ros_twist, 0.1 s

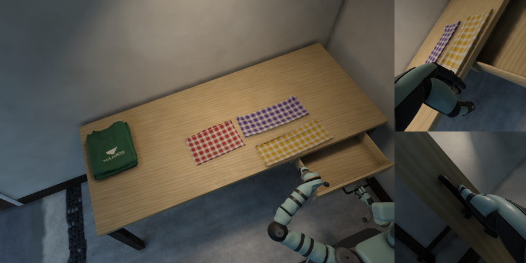R 434 -186 670, 76 -1 -65, 65 -1 76, 0, tips 54 80 67, 19 68 88, 4 71 93. L 578 153 913, -5 2 -100, -94 33 6, 26, tips 13 -20 105, 17 -59 105, 3 -59 105. Base. Camera 223 761 2394, 50 -11 -86, -36 -93 -9

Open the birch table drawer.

right_twist: {linear: {x: -0.057, y: 0.007, z: 0.000}, angular: {x: 0.00, y: 0.00, z: 0.00}}
right_gripper: {position: 0.000}
right_thumb: {thumb_x: 0.000, thumb_y: 0.000, thumb_z: 0.000}
right_index: {index_x: 0.000, index_y: 0.000, index_z: 0.000}
right_middle: {middle_x: 0.000, middle_y: 0.000, middle_z: 0.000}
left_twist: {linear: {x: 0.000, y: 0.000, z: 0.000}, angular: {x: 0.00, y: 0.00, z: 0.00}}
left_gripper: {position: 0.026}
left_thumb: {thumb_x: 0.000, thumb_y: 0.000, thumb_z: 0.000}
left_index: {index_x: 0.000, index_y: 0.000, index_z: 0.000}
left_middle: {middle_x: 0.000, middle_y: 0.000, middle_z: 0.000}
cmd_vel: {linear: {x: 0.000, y: 0.000}, angular: {z: 0.00}}
